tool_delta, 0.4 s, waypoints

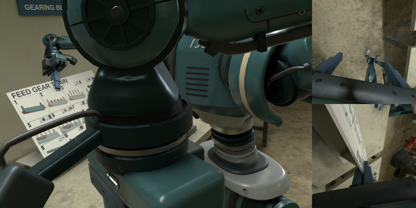R -404 214 974, 18 77 -61, 77 -50 -40, 3. L -14 202 158, 0 100 0, -56 0 83, 110. Base. Camera 492, -2 30 95, 100 6 0

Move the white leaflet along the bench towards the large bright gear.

R500501500500500500497 L500500500 B486490500
